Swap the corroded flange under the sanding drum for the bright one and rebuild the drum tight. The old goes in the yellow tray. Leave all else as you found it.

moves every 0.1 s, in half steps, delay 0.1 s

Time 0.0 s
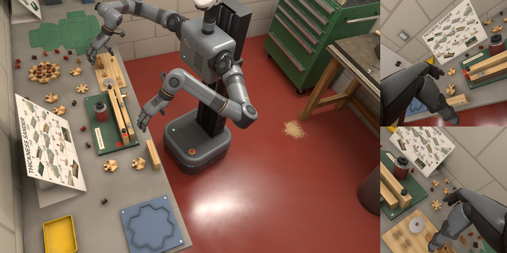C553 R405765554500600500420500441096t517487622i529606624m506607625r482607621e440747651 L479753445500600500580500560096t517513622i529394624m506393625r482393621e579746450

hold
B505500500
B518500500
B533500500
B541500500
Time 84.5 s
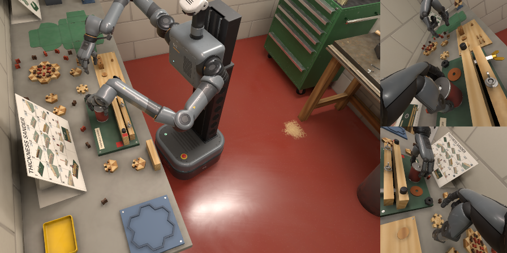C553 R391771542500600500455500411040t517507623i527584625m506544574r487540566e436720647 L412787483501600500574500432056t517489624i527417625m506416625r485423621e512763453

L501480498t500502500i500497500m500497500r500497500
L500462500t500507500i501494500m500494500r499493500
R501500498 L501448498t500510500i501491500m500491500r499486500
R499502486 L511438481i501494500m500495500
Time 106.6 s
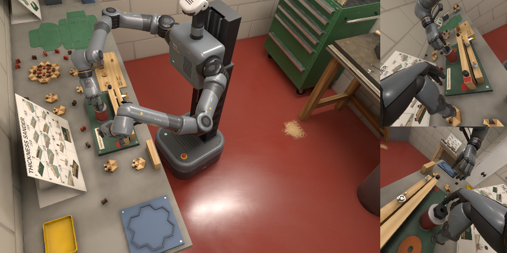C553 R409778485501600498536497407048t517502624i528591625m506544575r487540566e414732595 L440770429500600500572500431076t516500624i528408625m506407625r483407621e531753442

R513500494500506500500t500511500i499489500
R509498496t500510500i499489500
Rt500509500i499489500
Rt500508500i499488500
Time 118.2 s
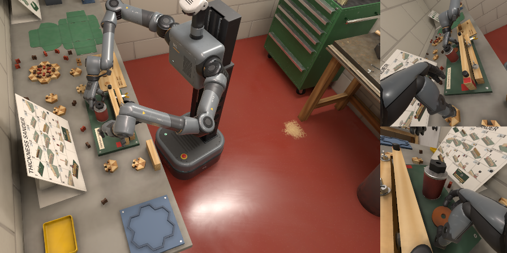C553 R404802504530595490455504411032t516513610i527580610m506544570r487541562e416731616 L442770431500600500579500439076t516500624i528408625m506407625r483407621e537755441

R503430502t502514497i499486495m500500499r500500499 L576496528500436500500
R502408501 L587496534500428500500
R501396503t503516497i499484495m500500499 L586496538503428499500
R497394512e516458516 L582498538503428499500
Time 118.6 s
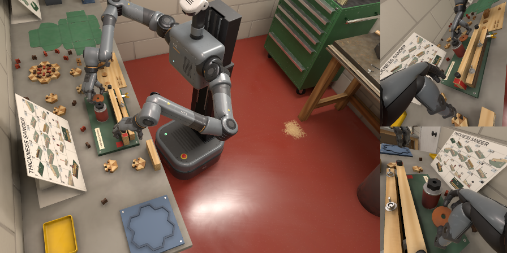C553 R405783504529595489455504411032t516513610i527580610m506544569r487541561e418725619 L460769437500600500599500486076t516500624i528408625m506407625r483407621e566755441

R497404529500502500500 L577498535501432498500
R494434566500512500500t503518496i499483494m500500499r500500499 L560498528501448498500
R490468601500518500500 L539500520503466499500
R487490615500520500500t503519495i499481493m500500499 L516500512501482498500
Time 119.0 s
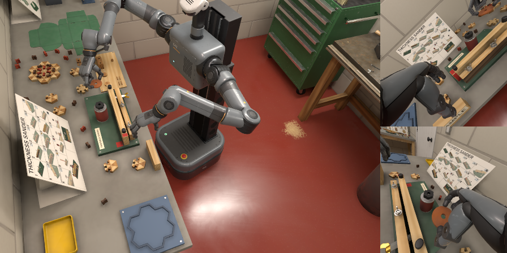C553 R403769517528595486448503414032t516513610i527580610m506544568r487541560e425719632 L473768443499600500597501526076t516500624i528408625m506407625r483407621e584747446

R486500617501520498500
R489502607501518498500t503521495i498480493m500500499r500501499 L501500498
R493502593501516498500
R495502569503512499500
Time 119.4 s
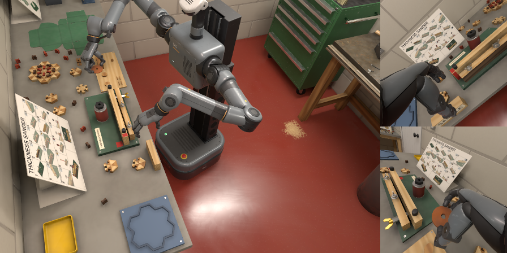C553 R400768540526595482437503423032t516513610i527580610m506544567r487542559e440718650 L474768444500600500596500528076t516500624i528408625m506407625r483407621e584746446

R497500542503506499500t503522494i498478492m500500499
R496502519
R497502505500500500500t504524493i498477491r500500499
hold
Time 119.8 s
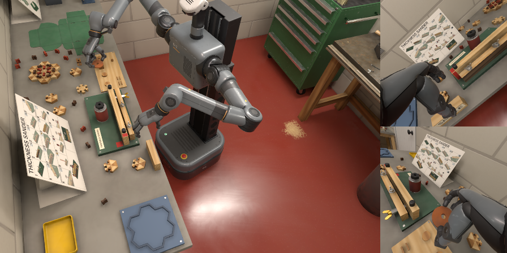C553 R400769546526595482435503424032t516514610i527580610m506544566r487542559e444718654 L474768444500600500596500528076t516500624i528408625m506407625r483407621e584746446

hold
Rt505525493i498475490m500500499r500500499 B500500501
B500500507
Rt505527492i498474489 B500500520
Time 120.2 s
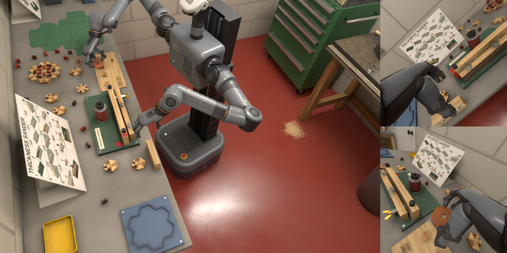C553 R400769545526595482435503424032t516514610i527580610m506544565r487542557e444718653 L474768443500600500596500528076t516500624i528408625m506407625r483407621e585746446

R501500498 B500500537
R502498497t505528491i498473488m500501499 L504500498 B500500550
R503498495 B500500560
B500500567
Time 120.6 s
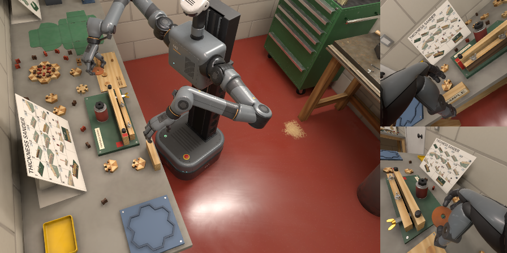C553 R404769526528595486446503416032t517514611i527580610m506545564r487542557e433718639 L492768436500600500591500541076t516500624i528408625m506407625r483407621e601746454

B500500572
L502500501 B500500573
B500500571
B500500567
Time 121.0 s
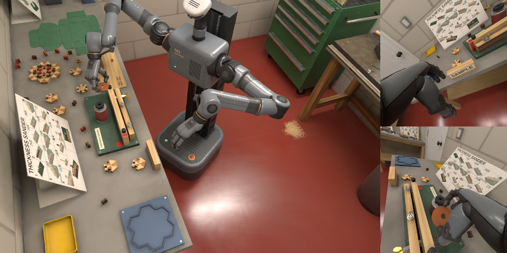C553 R417769499530595492465504406032t517514611i527580610m506545564r487542557e420718615 L522768430500600500580500560076t516500624i528408625m506407625r483407621e624746471

B500500559
B500500548
L497500501 B500500535
B500500521
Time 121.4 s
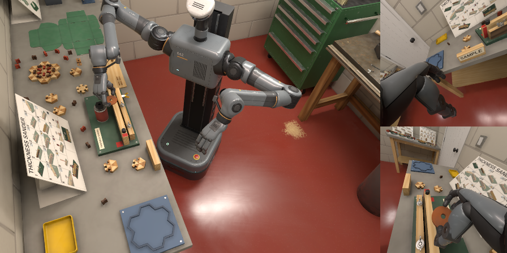C553 R429769481531595497480504402032t517514611i527580610m506545564r487542557e414718597 L543768429500600500570500571076t516500624i528408625m506407625r483407621e638746485

R498500503 B501500508
L497500501 B505500506
B512500515
B519501528
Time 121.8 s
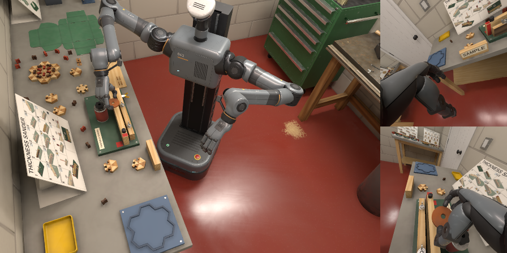C553 R430768477531595498483503401032t517514611i527580610m506545564r487542557e412718591 L546768428500600500568500574076t516500624i528408625m506407625r483407621e640746486

L501502494 B527501540
L503502495 B534502548
R501500494 B539502555
L501502498 B544503563
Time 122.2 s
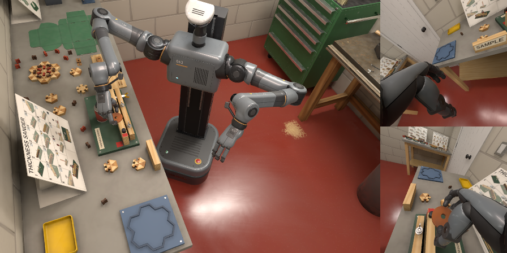C553 R440769448531595502497503400032t517514611i527580610m506545564r487542557e406718560 L562768417500600500556500583076t516500624i528408625m506407625r483407621e646746489

R501500498 B548503568
B552504573
B554504575
R503500499 L503500499 B556504578
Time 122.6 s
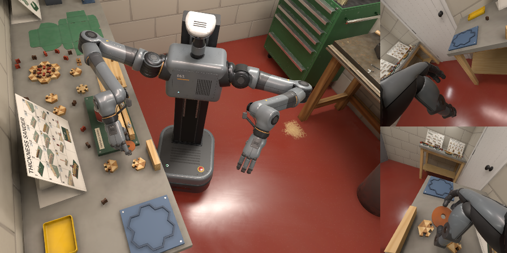C553 R462769409530595509520503402032t517514611i527580610m506545564r487542557e404718510 L588768405500600500537500593076t516500624i528408625m506407625r483407621e654746494

B556504578
B555504577
B552504574
B550504570
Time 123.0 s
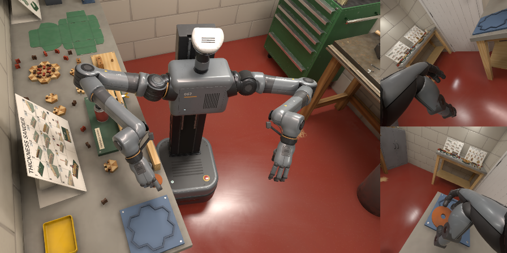C553 R495769373527595516542504409032t517514611i527580610m506545564r487542557e414718458 L618768398500600500514500599076t516500624i528408625m506407625r483407621e661746500

B546503564
B542503556
B536502549
B529502541
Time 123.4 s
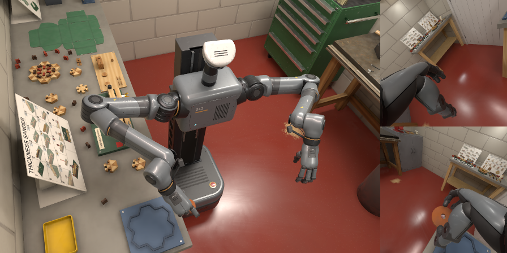C553 R525769351523595521558504419032t517514611i527580610m506545564r487542557e431718420 L642769398500600500496500600076t516500624i528408625m506407625r483407621e666746506

L498498503 B522501530
R495498504 L496498502 B515501520
B508501510
R495498501 L495496501
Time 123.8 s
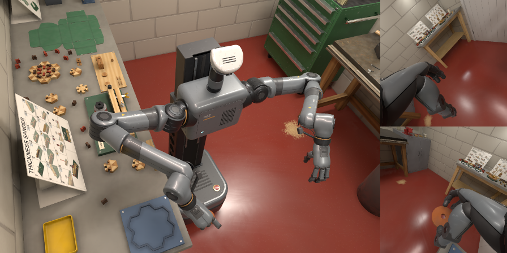C553 R537769344522595522563504422032t517514611i527580610m506545564r487542557e438718407 L650769399500600500489500599076t516500624i528408625m506407625r483407621e667746508

hold
L499498502
Rt505529490i498473489m500500499r500501499
hold
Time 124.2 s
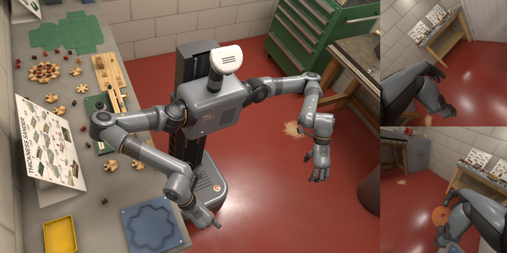C553 R537769344522595522563503422032t517514611i527580610m506545564r486543557e438718407 L650768399500600500489500599076t516500624i528408625m506407625r483407621e667746508

R500500500
hold
hold
hold
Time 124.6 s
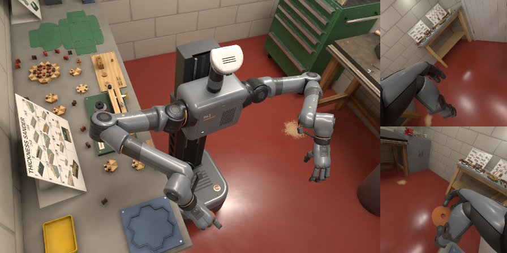C553 R537769344522595522563503423032t517514611i527580611m506545563r486543556e438718407 L650768399500600500489500599076t516500624i528408625m506407625r483407621e667746508

R498500499 B500500500
R487500495500506500500
R470500487500512500500
R445498475502524501500
R420498463502534504500
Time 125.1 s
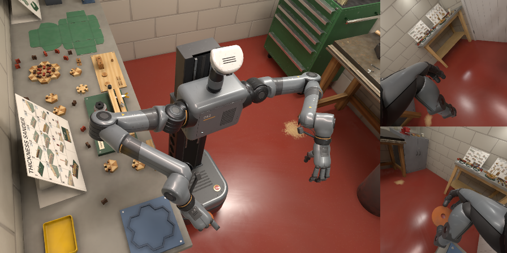C553 R533769342523595521558504419032t517514611i527580611m506545563r486543556e437718410 L650768399500600500489500599076t516500624i528408625m506407625r483407621e667746508

R400498454502542504500
R388500449502548504500
R387500448501550503500
R387498448501550505500
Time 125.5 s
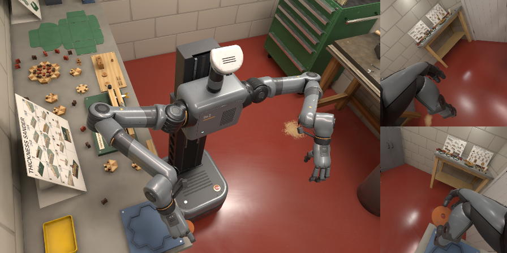C553 R511768331527595514528507404032t517514610i527580611m506545563r486543556e434717420 L650768399500600500489500599076t516500624i528408625m506407625r483407621e667746508

R387498448501550505500e495500520
R386500450502550504500e496502514
R382500457502552504500e497500512
R380502468501554505500
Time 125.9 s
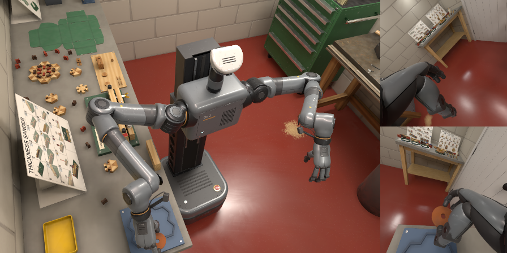C553 R486768319528596506490509401032t517514610i527580611m506545563r486543556e433717423 L650768399500600500489500599076t516500624i528408625m506407625r483407621e667746508

R383502479501554505500
R384504488501556505500
R389506500501564505500
R394506508503572506500
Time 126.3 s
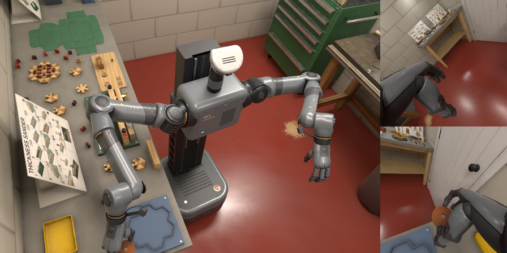C553 R460769315525597496450509414032t517514610i527580611m506545563r486543556e433715427 L650768399500600500489500599076t516500624i528408625m506407625r483407621e667746508

R398506517503574506500
R398508524503574506500e499500502
R398510533503574506500
R398510540504574505500
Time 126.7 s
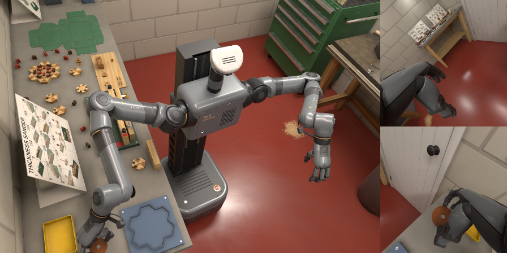C553 R437771318516598486412508453032t517514610i527580611m506545563r486543556e433715427 L650768399500600500489500599076t516500624i528408625m506407625r483407621e667746508

R398512545504576505500
R401512544505574507500
R402516542505574507500
R409522537504572505500
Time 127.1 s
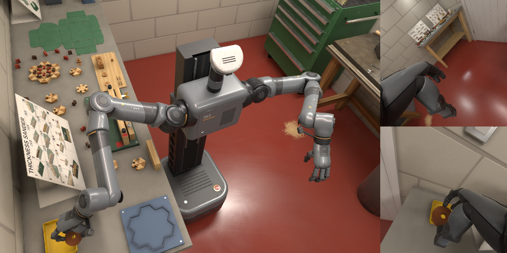C553 R414773328503598483400504507032t517514610i527580611m506545563r486543556e434714425 L650768399500600500489500599076t516500624i528408625m506407625r483407621e667746508

R426546531504556505500
R450572522502534504500
R475588511502516501500
R494590503
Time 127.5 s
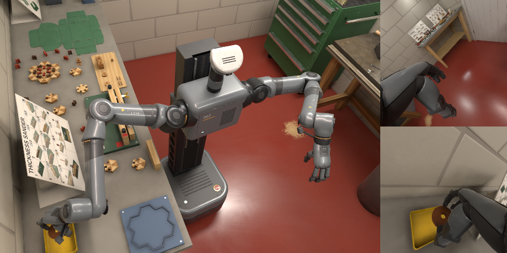C553 R399785334495599485409502542032t517514610i527580611m506545563r486543556e434716418 L650768399500600500489500599076t516500624i528408625m506407625r483407621e667746508

R500570500
R500542500
R502518501
R502506501
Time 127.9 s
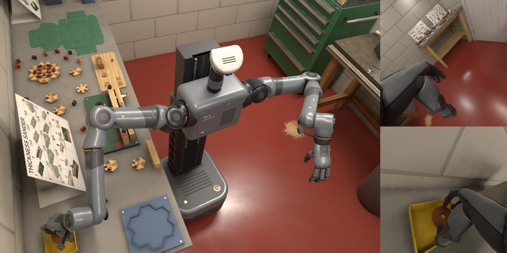C553 R399798333495599486410501543032t517514610i527580611m506545563r486543556e435718415 L650768399500600500489500599076t516500624i528408625m506407625r483407621e667746508

hold
hold
R496506502
R494514503
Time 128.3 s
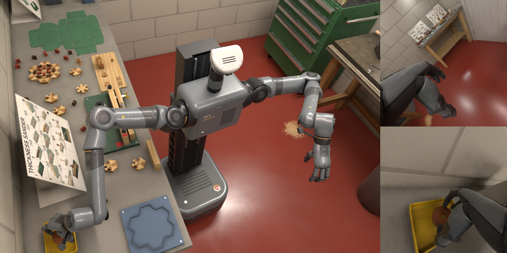C553 R399799334495599485410501543032t517514610i527580611m506545563r486543556e435718415 L650768399500600500489500599076t516500624i528408625m506407625r483407621e667746508

R493518505
R495516504
R496508502
hold
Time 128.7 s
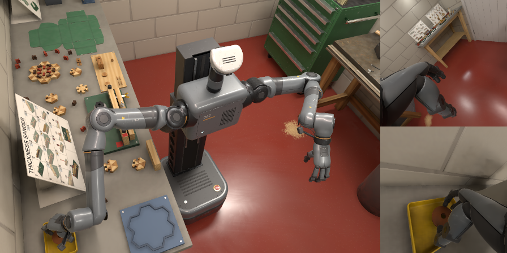C553 R397802334495599485410501543032t517514610i527580611m506545563r486543556e435719414 L650768399500600500489500599076t516500624i528408625m506407625r483407621e667746508

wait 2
R501502498
R501506498
R502510501
R502512501
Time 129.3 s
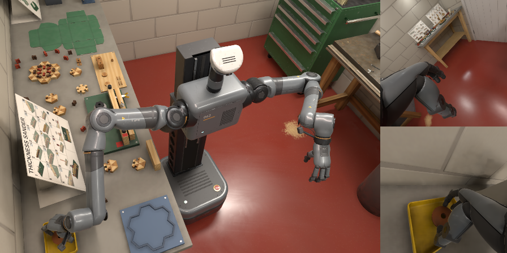C553 R397803334495599485410502543032t517514610i527580611m506545563r486543556e435719414 L650768399500600500489500599076t516500624i528408625m506407625r483407621e667746508

R500512500
R500510500
R499510502
R499510502
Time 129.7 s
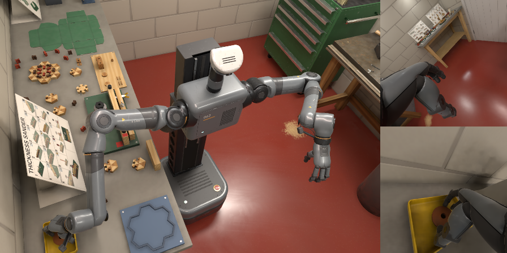C553 R397806334495599485410501543032t517514610i527580611m506545563r486543556e435719413 L650768399500600500489500599076t516500624i528408625m506407625r483407621e667746508

R500510500
R500500500
hold
hold
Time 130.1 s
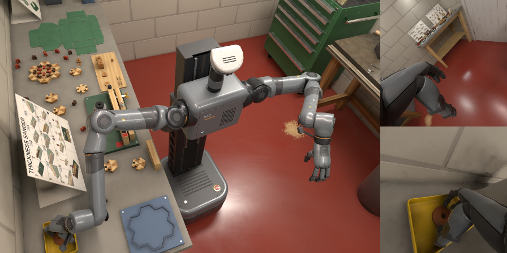C553 R397806335495599485410502543032t517514610i527580611m506545563r486543556e435719413 L650768399500600500489500599076t516500624i528408625m506407625r483407621e667746508

hold
hold
hold
R501498498t505525493i498474490
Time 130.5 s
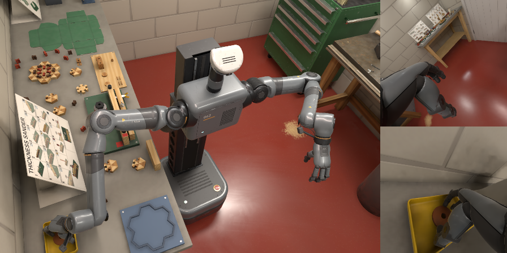C553 R397806335495599485410502543032t517515610i527580611m506545563r486543556e435719413 L650768399500600500489500599076t516500624i528408625m506407625r483407621e667746508

Rt502512497i499487497
R500494500t499500500i500500501
R500490500t499499502i500501502
R500482500t500498503i500503503
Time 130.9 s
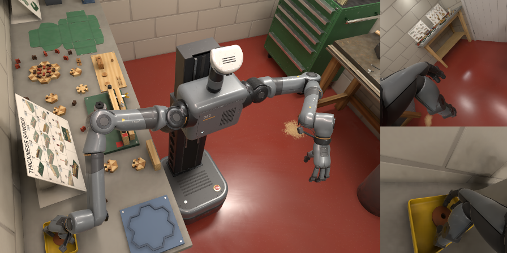C553 R397805334495599485410501543032t517514611i527580612m506545563r486543556e435719413 L650768399500600500489500599076t516500624i528408625m506407625r483407621e667746508

R499468502t500496505i500505505m500499502r500499502
R501442503t500496504m500499506r500499505
R509420505r500499505
R526410519t500498501i500500501m500500506r500499505
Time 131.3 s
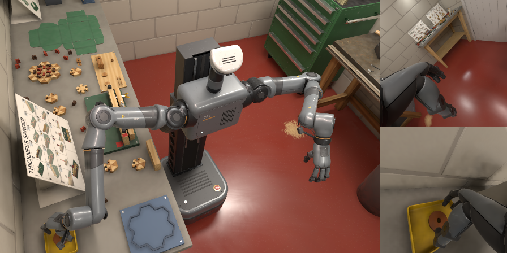C553 R398793335495599485410501543038t517510616i527585617m506544568r487542561e435716417 L650768399500600500489500599076t516500624i528408625m506407625r483407621e667746508

R544412532500502500500m500500506r500499505
R562428545m500500505r500499504
R575444555r500499503
R582454559e500488560
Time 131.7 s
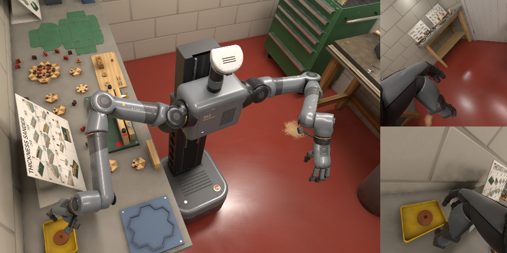C553 R410777344494599485410501543039t517509616i527585618m506544574r487541566e434711430 L650768399500600500489500599076t516500624i528408625m506407625r483407621e667746508

R582456559m500500501e500494556
R576458556
R569464549
R551474536
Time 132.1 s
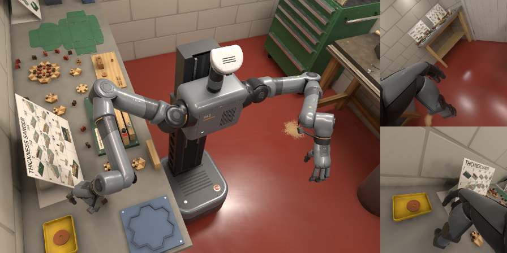C553 R427768356494599484410501543039t517508616i527585618m506544575r487540566e435709441 L650768399500600500489500599076t516500624i528408625m506407625r483407621e667746508

R533484524
R516494509
hold
hold
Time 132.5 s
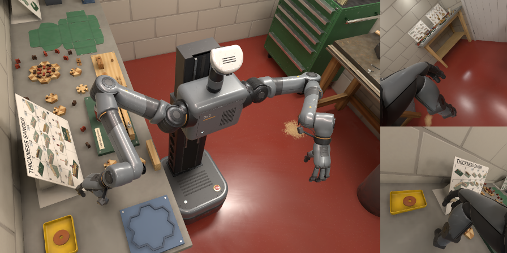C553 R431766359494599485410501544039t517508616i527585618m506544575r487540566e435709443 L650768399500600500489500599076t516500624i528408625m506407625r483407621e667746508

hold
hold
hold
hold
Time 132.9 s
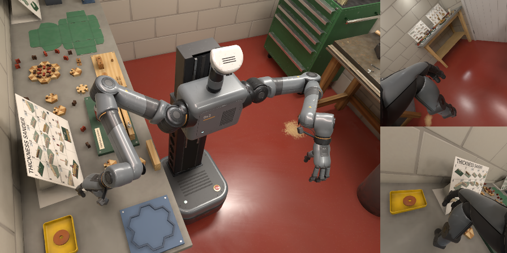C553 R431766359494599485410501544039t517508616i527585618m506544575r487540566e435709443 L650768399500600500489500599076t516500624i528408625m506407625r483407621e667746508

hold
hold
hold
hold
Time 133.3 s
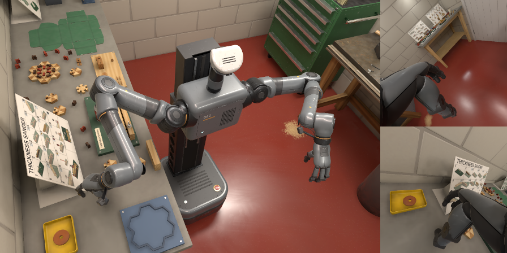C553 R431766359494599485410501544039t517508616i527585618m506544575r487540566e435709443 L650768399500600500489500599076t516500624i528408625m506407625r483407621e667746508

done
